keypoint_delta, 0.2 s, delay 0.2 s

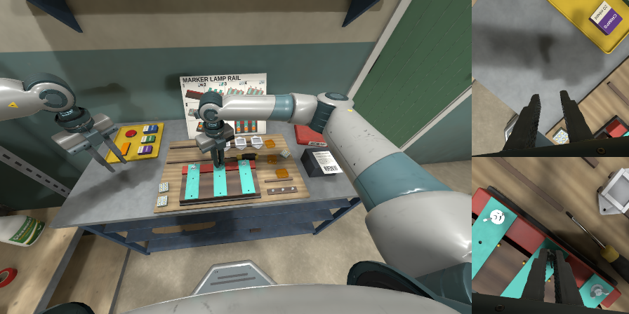R -70 508 407, 0 100 1, 81 0 58, 12. L -415 432 340, 0 100 0, 53 0 85, 33. Base. Camera 579, 0 76 66, 100 0 0

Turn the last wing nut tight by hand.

R500500499500500509500500490 L500500500 B500500500
